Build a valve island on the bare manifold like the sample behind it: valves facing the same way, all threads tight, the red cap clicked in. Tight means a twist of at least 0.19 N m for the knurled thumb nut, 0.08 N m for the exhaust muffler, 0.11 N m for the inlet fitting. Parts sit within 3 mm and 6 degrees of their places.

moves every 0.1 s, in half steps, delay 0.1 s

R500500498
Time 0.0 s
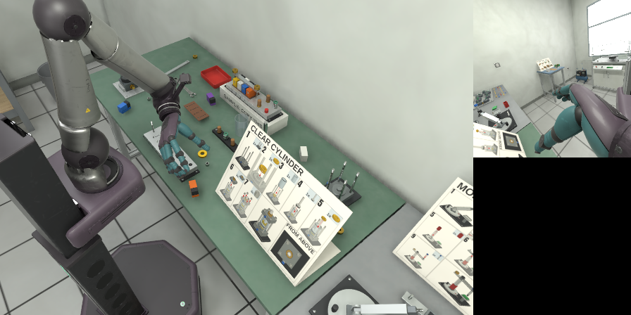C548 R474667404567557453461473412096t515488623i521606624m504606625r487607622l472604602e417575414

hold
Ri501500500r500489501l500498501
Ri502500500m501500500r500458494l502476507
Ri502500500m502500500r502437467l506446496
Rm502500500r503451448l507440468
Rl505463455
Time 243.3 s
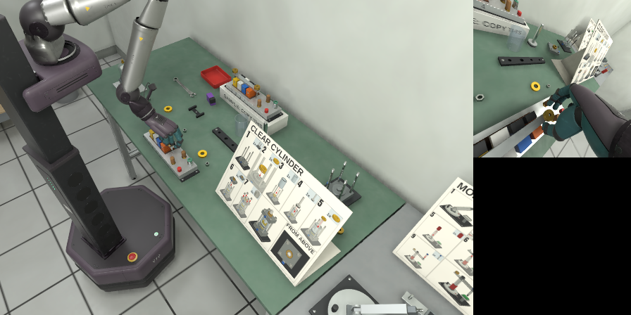C548 R439726475502600498599498488034t515522624i524571626m506571625r490540566l479540559e445600502

R492498499504338502500
R492498497502338502500
R493498495502336502500e503556528
R495498494502336502500
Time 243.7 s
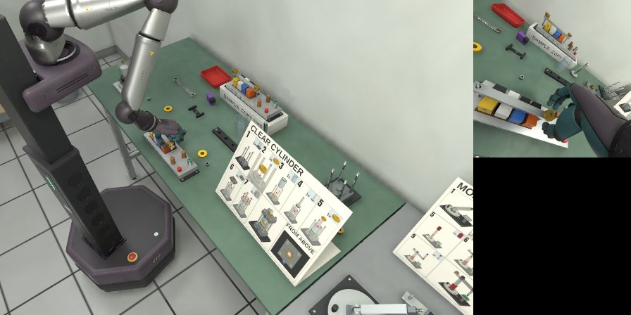C548 R439726475502600500574498567034t515522624i524571626m506571625r490540566l479539560e446608502

R497498494502336502500
R497498494502336502500
R500498496500336500500
R500498498500336500500
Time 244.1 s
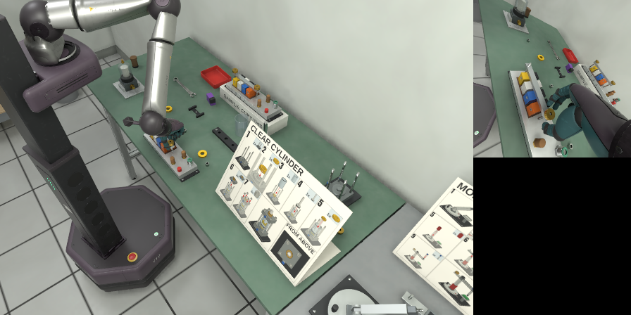C548 R439726475500600502507498600034t515522624i524571626m506571625r490540566l479539560e445614509

R502498500500338500500e467548602
R502500502500338502500
R502500502500338502500
R502500502500338502500
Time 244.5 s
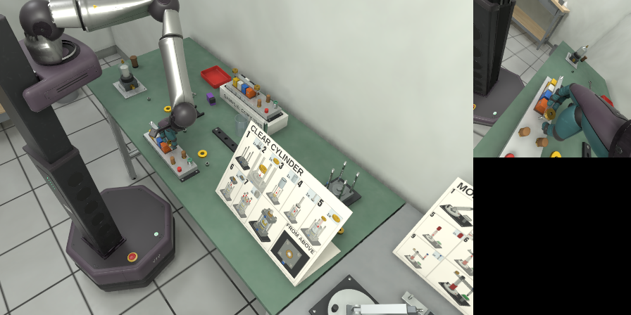C548 R439726475499600501421499562034t515522624i524571626m506571625r490540566l479539560e439622528

R500498502500338500500
R500498504500336500500
R498498504500336500500
R498500504498336500500
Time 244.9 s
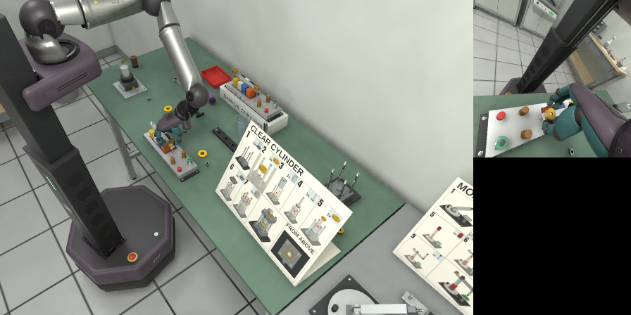C548 R439726475499600500402499480034t515522624i524571626m506571625r490540566l479539560e426625548

R496498502498342500500
R496498502498362500500
R496496500498390500500
R496498500498430500500
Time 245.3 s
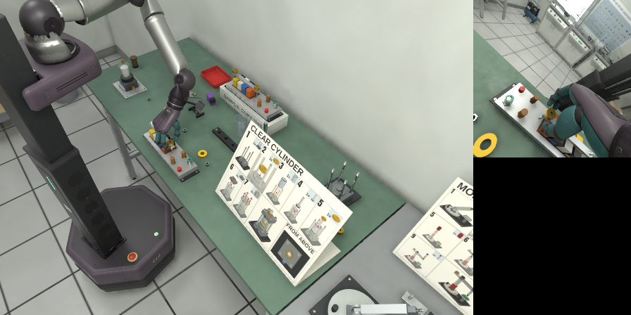C548 R439726475499600499447499415034t515522624i524571626m506571625r490540566l479539560e410624563

R496498498498462500500
hold
hold
hold
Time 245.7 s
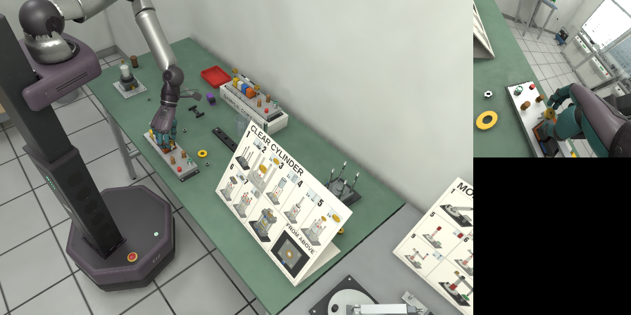C548 R439726476499600498468498405034t515522624i524571626m506571625r490540566l479539560e407623565

hold
R500500498500504500500t500506500i500494500m500494500
R500500498500506500500t500511500m500489500
Rt500507500i500494500m500495500
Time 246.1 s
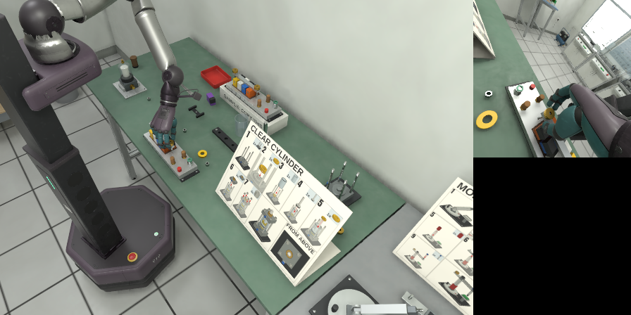C548 R439726476499600498468498405028t515525625i524568626m506568625r490540566l479539560e407624565

Rt500505500i500494500m500495500
R500500498500502500500t500501499i499498499m500498499
R500500500500506500500t501506498i499497499m500496499r500501498l500501498
R500500500500522500500t501511497i499495498m500495498r500500497l501500497
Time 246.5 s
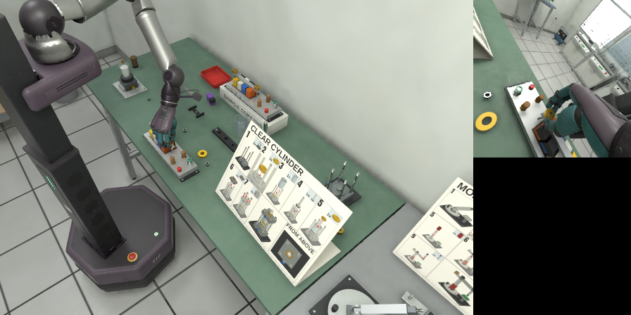C548 R439726475499600498465498406018t515530624i524565625m506563625r490540566l478539560e407624565

R500498500500544500500t501512497i499494498m500495498r500500497l501500497
R502500498502582498500i499493498m500494498r500500497l501501497
R502500496502616500500r500500497l501500497
R502498496500640500500t502510497r500500497l500500498
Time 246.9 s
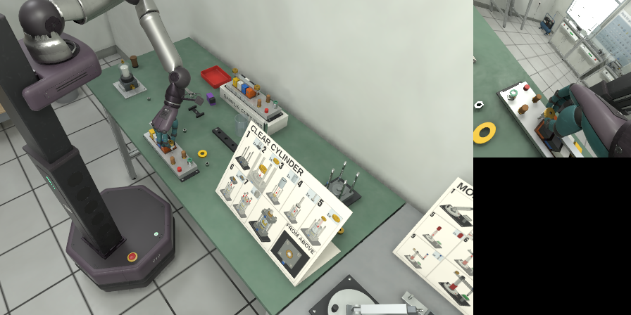C548 R439726476499600498442498418016t514532624i524564625m506562625r490540562l479540556e410625562

R502498496500652502500t503512496i499493498m500493497r500500497l500500498
R502498496500656502500t503514496i499492498r500500497l500500498
R499498494502658500500t503516495i499491498m500492497l500501498
R499498494502658500500r500501498l500501498
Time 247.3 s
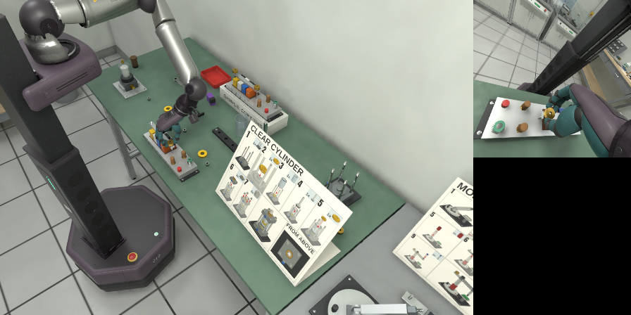C548 R439726475499600499401498484016t514532624i524563625m506562625r490540559l479540553e426626548

R497498494502658500500m499492497e576482369
R497498494502658500500t504516495l500501499
R498498496502660500500t505516495r499501499
R496498496502660500500
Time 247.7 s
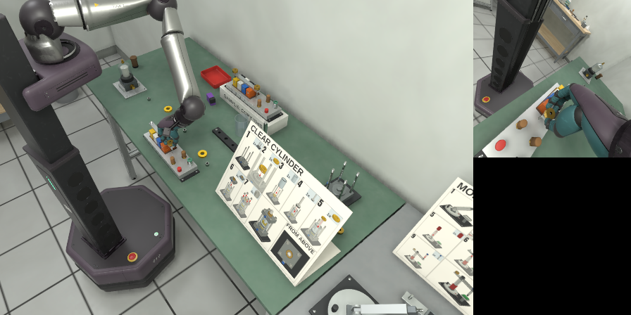C548 R439726475499600500429499571016t514532624i524563626m506562625r490541557l478541551e441621524

R496498496502660500500
R496500496502660500500r500502499
R494500499502660500500
R494498499500660500500e511448430
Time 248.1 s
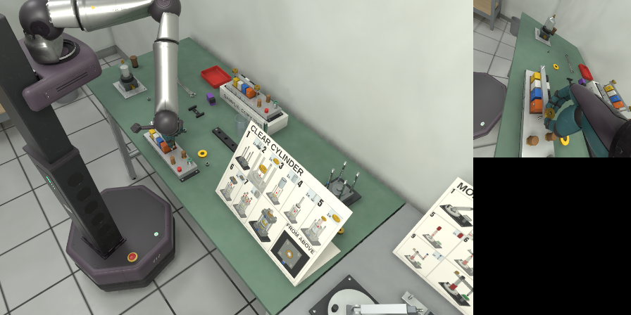C548 R439726475500600502495498600016t515532624i524563626m506561625r490542556l478541551e445617512

R494498501500660500500
R494500501500660500500e502450460
R494498501500660500500
R494498503500660500500
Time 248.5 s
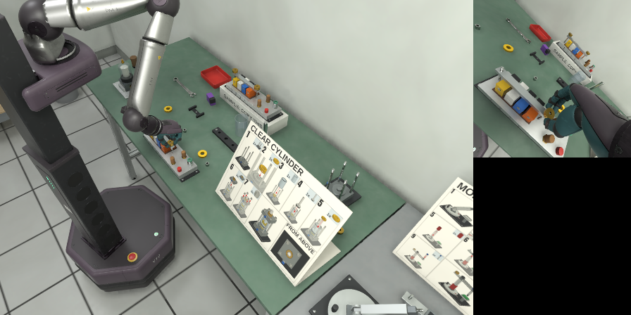C548 R439726475501600502572498570015t515531624i524563626m506560625r490543556l478541551e446609502

R494498503500658500500m500495498
R494498503498656500500
R494498505498654502500e483448544
R494500505498650502500e478450573
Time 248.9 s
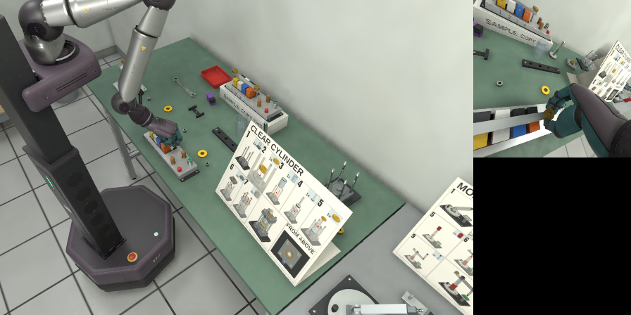C548 R439726475503600500600497493016t515530624i524562625m506559624r490543556l478541551e445601500

R496500504500646502500e470452592
R496498504500634500500
R497498506500622500500
R499498508502610500500t509520495e468468572
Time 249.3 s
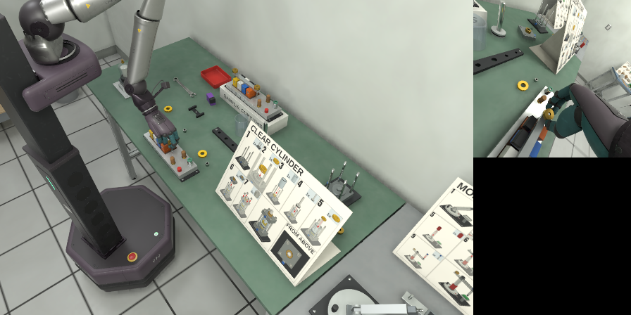C548 R438726474501600497562497422013t509531624i524561625m506557624r490543556l478541551e440593514

R501500510502604498500t512519495i498493498e484466522
R503500508502602498500e502470462
R505500508502600500500e512474422
R507500505504596502500t512515496m500499500e515482402
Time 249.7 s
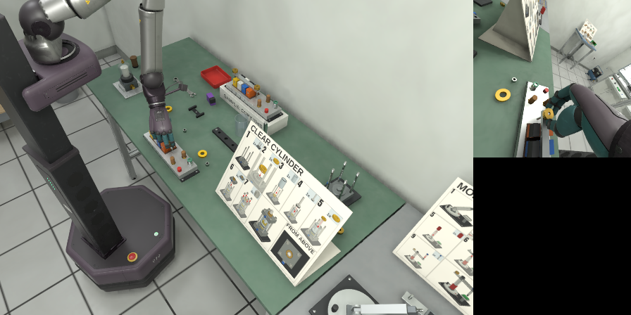C548 R438726475501600497519497402012t510532624i524562626m506557624r490543556l478541551e439590516

R507500505504588502500t512513496
R506500503504576502500t511512497i498493498m500500501
R506500503502560502500t510511497
R506500503502538502500
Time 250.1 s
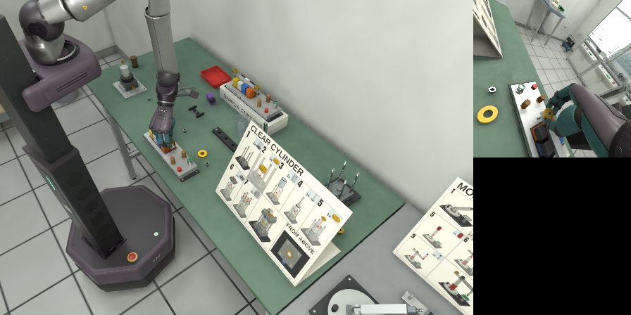C548 R438726475500600497474498404013t512532624i523563626m505558625r490543556l478541551e441588503

Rt508510498i499493498m501501500
Rt508509498i499494498
Rt507509498
Ri499493498
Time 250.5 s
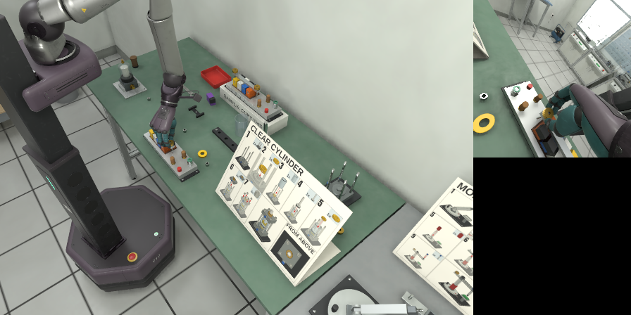C548 R438726476499600498462497408014t512532624i523564626m506559625r490543556l478541551e442588497

R506500499t508511497i499492497m500499500
Rt509513497i499491497
Rt509513496i499490497m500498500
Rt510515495i498490497m500498499
Rt510514496
Rt506508498i499494498m500499500
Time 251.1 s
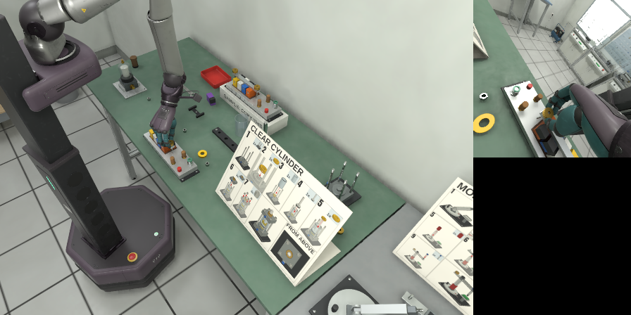C548 R438726476498600498462498408013t513532624i524564626m506558624r490543556l478541551e442588497

Rt500501500i500499500m500500501
R506498499t499498500i501502500m500502500
R506496499t500496500i500504500m500504500
R506492499t501493500i500507500m500510500r500499501l500499501
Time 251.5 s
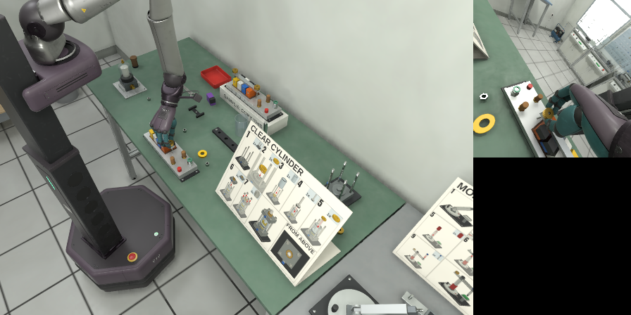C548 R438726475499600498462498408017t511530624i524565626m505559625r490543556l478541551e442588497

R504484500t503491500i500507500m501513501r500499502l500499504
R500466500t503494500i500503500m501512500r500498506l500499503
R496436500m501505500r500499504l501499506
R496406500500500498500t501500500m500499500
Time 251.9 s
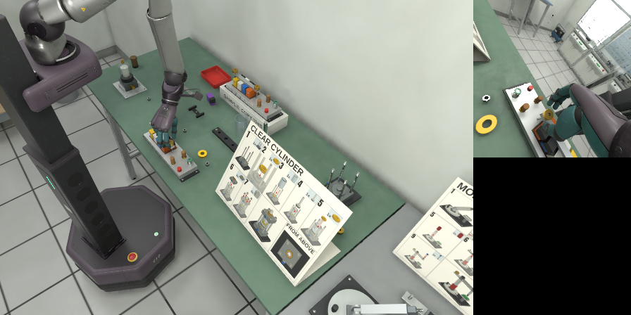C548 R439721475499600498462498408036t515522624i524571626m506574625r490541561l478540555e440583496

R496386500r500498503l501499504
R496388500r500498503
R496412500r500499503
R498442498
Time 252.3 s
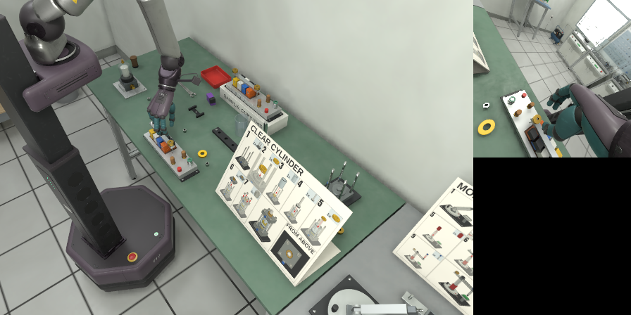C548 R439705476500600498462498408034t515522624i524571626m506571625r490539564l479539559e432568493

R498468500
Rr500501501
Rr500501501
R498498498
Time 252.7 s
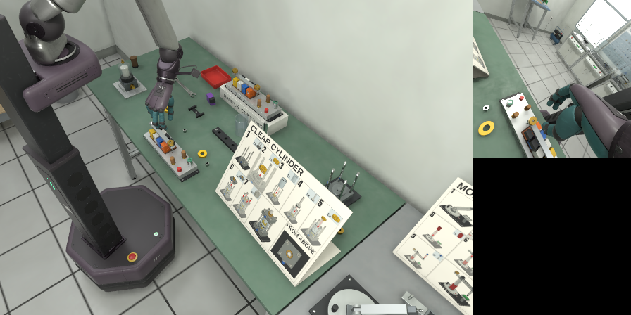C548 R439701476500600498462498408034t515522624i524571626m506571625r490540565l479539559e430565492

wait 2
B500499500
B498496500
B496491500
B493485500
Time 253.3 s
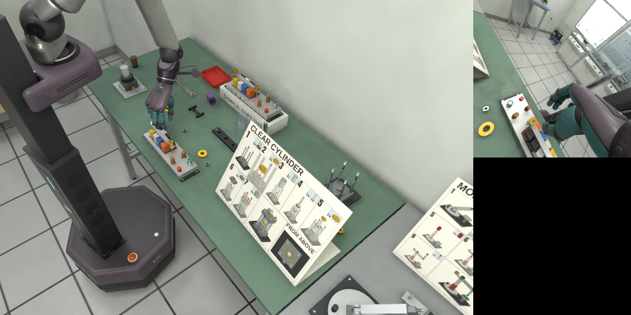C548 R439701475500600498462498408034t515522624i524571626m506571625r490540566l479539559e430565491

B491479500
B489473500
B486468500
B484464500
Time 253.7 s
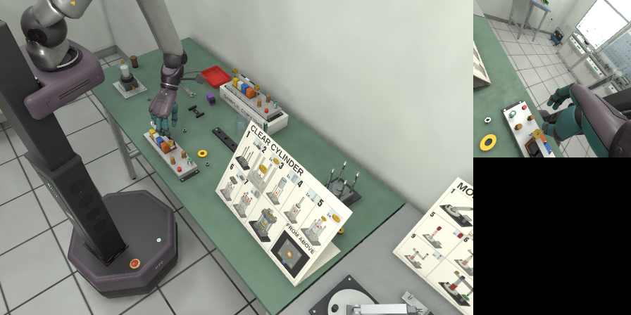C548 R445701464500600498462498408034t515522624i524571626m506571625r490540566l479539559e436565480

B482459500
B481454500
B478450500
B477447500
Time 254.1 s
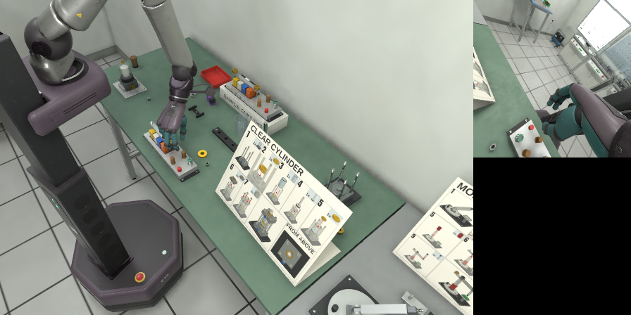C548 R456701446500600498462498408034t515522624i524571626m506571625r490540566l479539559e446565462

B475443500
B474440500
B472437500
B472435500
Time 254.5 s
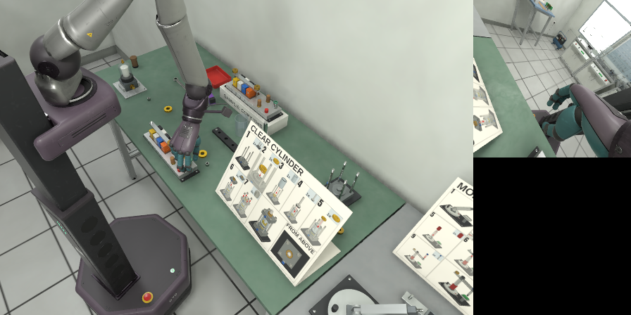C548 R469701422500600498462498408034t515522624i524571626m506571625r490540566l479539559e460565438

B471433500
B470432500
B470431500
B470431500
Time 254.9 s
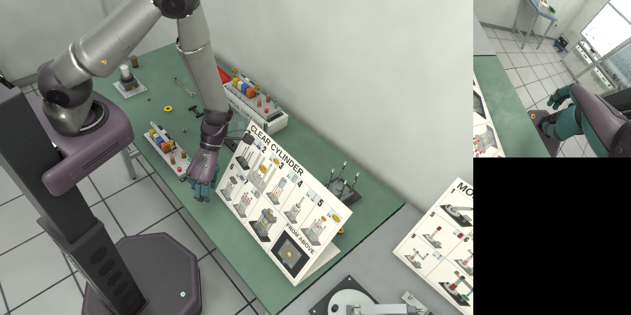C548 R484701395500600498462498408034t515522624i524571626m506571625r490540566l479539559e475565411

B470431500
B470431500
B470431500
B471433499
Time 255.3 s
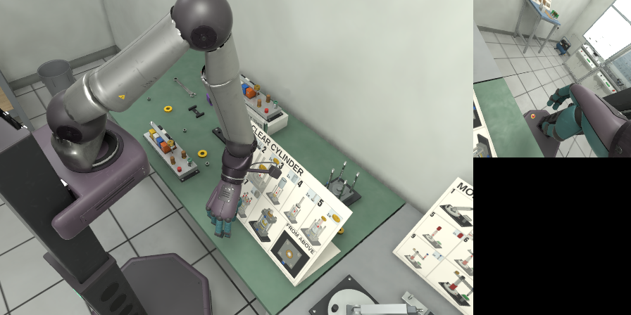C548 R498701370500600498462498408034t515522624i524571626m506571625r490540566l479539559e487565390

B472435499
B473438500
B474440501
B475443500
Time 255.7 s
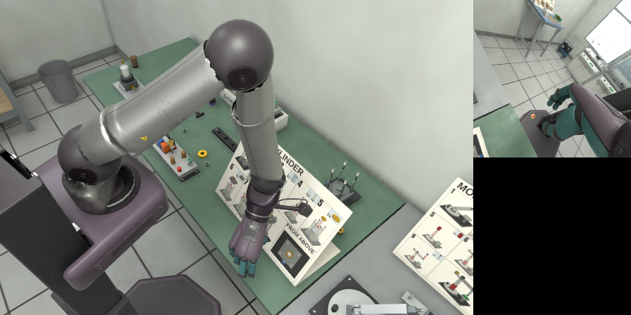C548 R514701341499600498462498408034t515522624i524571626m506571625r490540566l479539559e505565358

B477447500
B478451500
B480455500
B482459500
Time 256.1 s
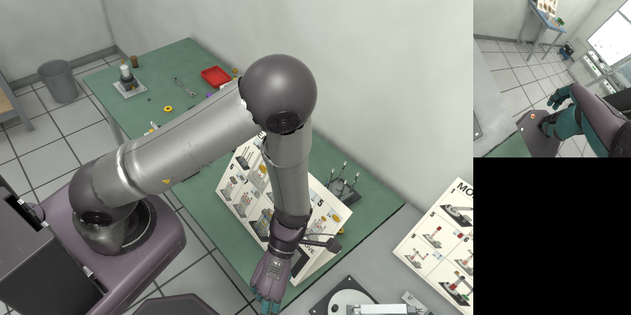C548 R525701323499600498462498408034t515522624i524571626m506571625r490540566l479539559e514565342

B485464500
B487469500
B489474500
B491479500
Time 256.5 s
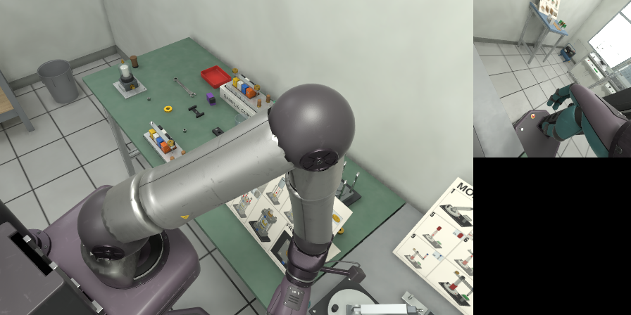C548 R532701309499600498462498408034t515522624i524571626m506571625r490540566l479539559e522565327

B493485500
B496491500
B498496500
B499494500
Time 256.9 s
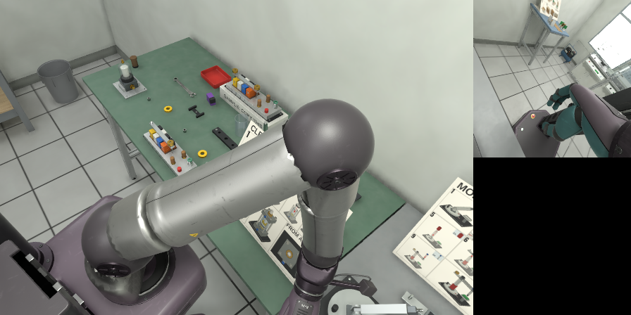C548 R535701304500600498462498408034t515522624i524571626m506571625r490540566l479539559e526565320

B496485500
B493473499
B490462499
B488452499
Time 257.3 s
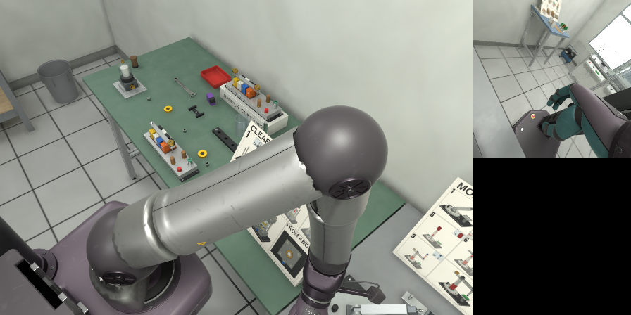C548 R541701296500600498462498408034t515522624i524571626m506571625r490540566l479539559e532565312

B485445499
B484440499
B483436499
B483434499
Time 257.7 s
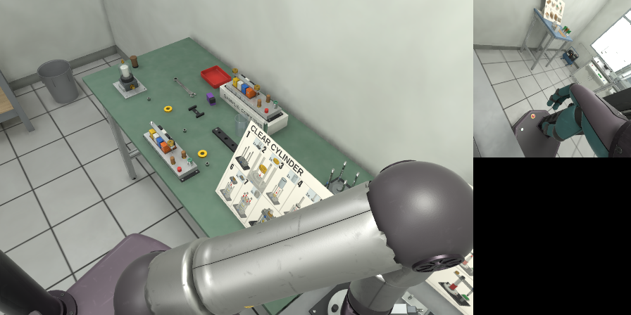C548 R555701278500600498462498408034t515522624i524571626m506571625r490540566l479539559e544565297

B483434499
B483437499
B484441499
B486448499
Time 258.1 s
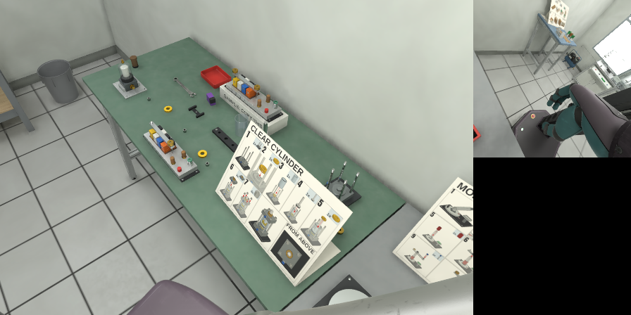C548 R573701255499600498461498408034t515522624i524571626m506571625r490540566l479539559e562565275

B489456499
B491465499
B493475500
B496487500
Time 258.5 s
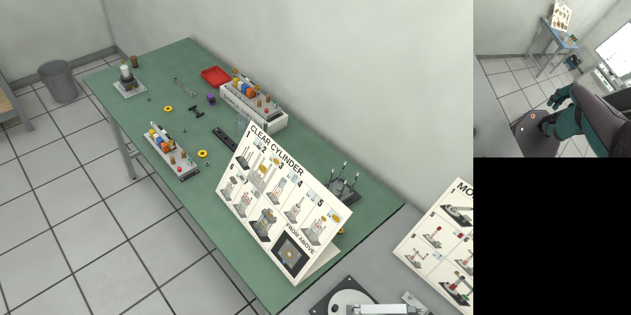C548 R585701240499600498461498408034t515522624i524571626m506571625r490540566l479539559e575565257

hold
hold
hold
hold
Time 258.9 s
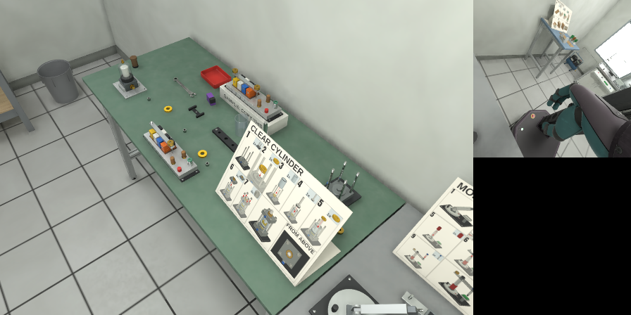C548 R585701240500600498461498408034t515522624i524571626m506571625r490540566l479539559e576565256

hold
hold
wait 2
R498504500
R498516498e500518500
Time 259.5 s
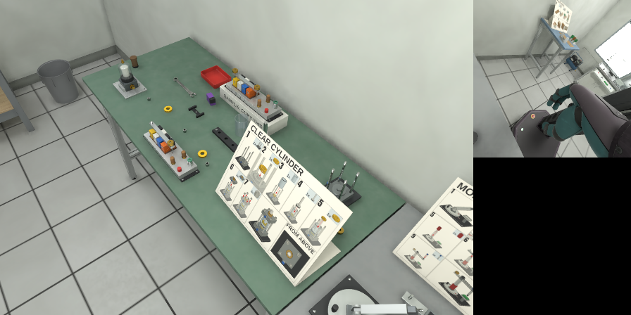C548 R585701239500600498461498408034t515522624i524571626m506571625r490540566l479539559e576565256

R498536498e500536500
R498554498e502554500
R498564500e504564502
R498564500e504566502
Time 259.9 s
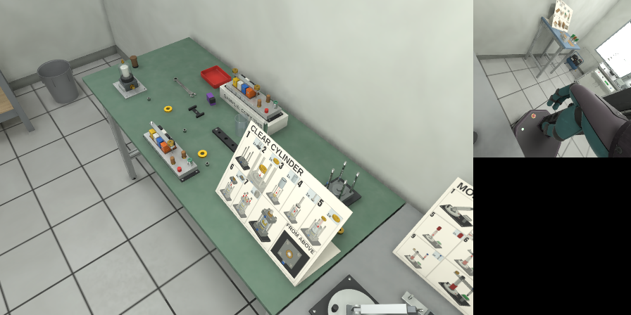C548 R585706239499600498461498408034t515522624i524571626m506571625r490540566l479539559e576569256

R498558500e500558500
R498540498e494542499
hold
hold
